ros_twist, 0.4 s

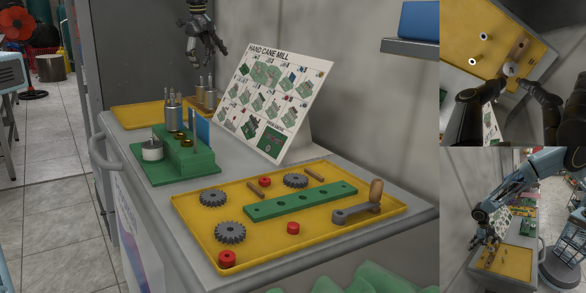R 819 -319 1044, 7 -2 -100, 95 -30 7, 24, tips 0 -25 176, 30 125 157, 0 22 178, -30 124 157. Base. Camera -493 -784 1286, 88 26 -39, 29 -96 0

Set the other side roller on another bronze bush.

twist: {linear: {x: -0.002, y: -0.004, z: -0.044}, angular: {x: 0.00, y: 0.00, z: 0.00}}
gripper: {position: 0.024}
thumb: {thumb_x: 0.000, thumb_y: 0.000, thumb_z: 0.000}
index: {index_x: 0.000, index_y: 0.000, index_z: 0.000}
middle: {middle_x: 0.000, middle_y: 0.002, middle_z: 0.000}
ring: {ring_x: 0.000, ring_y: 0.000, ring_z: 0.000}
cmd_vel: {linear: {x: 0.000, y: 0.000}, angular: {z: 0.000}}
